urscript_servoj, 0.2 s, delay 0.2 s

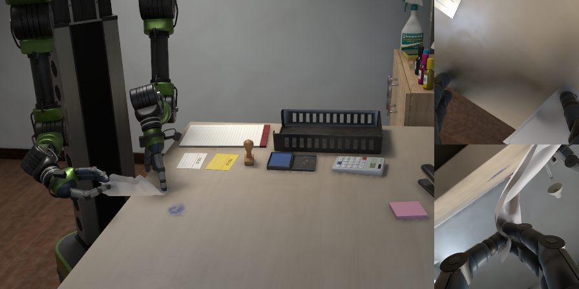R joints 22 -2 105 -132 43 63, 619 -243 82, 70 72 1, -64 61 46, 0, tips 0 -7 146, 12 3 147, -12 3 147. L joints -34 16 104 -13 -83 -161, 524 -49 16, -2 0 -100, 98 -21 -2, 126, tips 0 75 145, 12 -74 146, -12 -74 147. Torso joints 462. Camera 1963 -700 714, -80 48 -36, 53 84 -6
servoj([0.3903, -0.0433, 1.8293, -2.3114, 0.7478, 1.1019]) # right
rq_move(255) # right
set_thumb([0.000, -0.007, 0.146]) # right
set_index([0.012, 0.003, 0.147]) # right
set_middle([-0.012, 0.003, 0.147]) # right
servoj([-0.5924, 0.2789, 1.8119, -0.2345, -1.4490, -2.8074]) # left
rq_move(0) # left
set_thumb([0.000, 0.075, 0.145]) # left
set_index([0.012, -0.074, 0.146]) # left
set_middle([-0.012, -0.074, 0.147]) # left
set_torso([0.462])

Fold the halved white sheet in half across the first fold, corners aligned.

servoj([0.4229, 0.0420, 1.7309, -2.3762, 0.9805, 1.4037]) # right
set_thumb([0.000, 0.010, 0.137]) # right
set_index([0.012, -0.011, 0.140]) # right
set_middle([-0.012, -0.010, 0.140]) # right
servoj([-0.5895, 0.2845, 1.7975, -0.2264, -1.4594, -2.8094]) # left
rq_move(18) # left
set_thumb([0.000, 0.071, 0.147]) # left
set_index([0.012, -0.073, 0.146]) # left
set_middle([-0.012, -0.074, 0.146]) # left
